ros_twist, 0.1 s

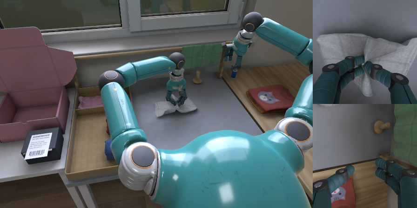R 584 -269 200, 34 -1 -94, 94 -2 34, 39, tips 0 -29 146, 12 28 147, -12 27 147. L 542 -2 32, 0 -5 -100, 1 100 -5, 0, tips 0 6 143, 12 -7 145, -12 -7 145. Base. Camera -226 253 721, 74 -15 -65, -20 -98 0

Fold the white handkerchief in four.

right_twist: {linear: {x: 0.000, y: 0.000, z: 0.000}, angular: {x: 0.00, y: 0.00, z: 0.00}}
right_gripper: {position: 0.039}
right_thumb: {thumb_x: 0.000, thumb_y: 0.000, thumb_z: 0.000}
right_index: {index_x: 0.000, index_y: 0.000, index_z: 0.000}
right_middle: {middle_x: 0.000, middle_y: 0.000, middle_z: 0.000}
left_twist: {linear: {x: 0.009, y: 0.006, z: 0.107}, angular: {x: 0.00, y: 0.00, z: 0.00}}
left_gripper: {position: 0.000}
left_thumb: {thumb_x: 0.000, thumb_y: 0.000, thumb_z: 0.000}
left_index: {index_x: 0.000, index_y: 0.000, index_z: 0.000}
left_middle: {middle_x: 0.000, middle_y: 0.000, middle_z: 0.000}
cmd_vel: {linear: {x: 0.000, y: 0.000}, angular: {z: 0.00}}
